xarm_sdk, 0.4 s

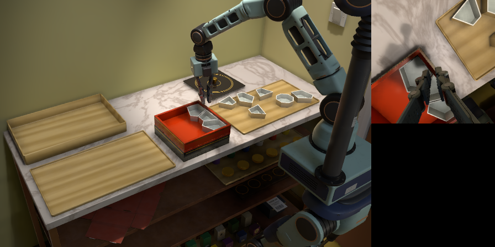R 542 148 950, -2 -8 -100, -34 -94 9, 13. Base. Camera -617 995 1830, 69 -44 -58, -54 -84 1
arm.set_servo_cartesian([542.1, 148.3, 949.7, 175.0, -0.4, -19.8])
arm.set_gripper_position(80)
base.move(0.0, 0.0, 0.0)

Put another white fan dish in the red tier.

arm.set_servo_cartesian([511.2, 48.9, 947.7, 175.0, 0.0, -17.9])
base.move(0.0, 0.1, 0.0)
